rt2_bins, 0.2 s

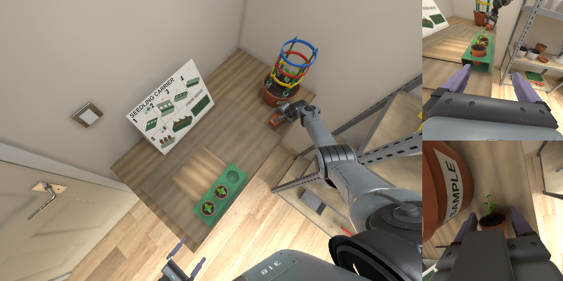R 477 -618 35, 31 -17 -94, -94 -23 -26, 74. L 117 104 122, 36 -89 -28, -93 -38 1, 94. Base. Head -28 69. Camera 210 -26 958, 32 -17 -93, -46 -89 0

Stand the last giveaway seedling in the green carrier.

0 128 128 128 128 128 128 100 128 128 128 128 128 128 1 128 128 128 128 128
